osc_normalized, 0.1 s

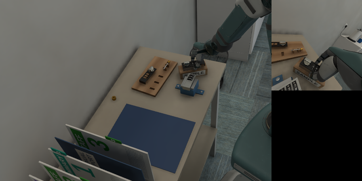R 507 -103 57, 20 24 -95, 78 -63 0, 18, tips 15 23 124, 16 66 125, 6 44 74. Base. Camera -109 666 1008, 55 -39 -74, -70 -69 -16

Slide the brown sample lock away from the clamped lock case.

[0.032, -0.034, 0.001, -0.005, 0.003, 0.001, 0.97, 0.003, 0.030, -0.003, 0.003, -0.019, -0.005, 0.000, 0.000, -0.010, 0.000, 0.000, 0.000]
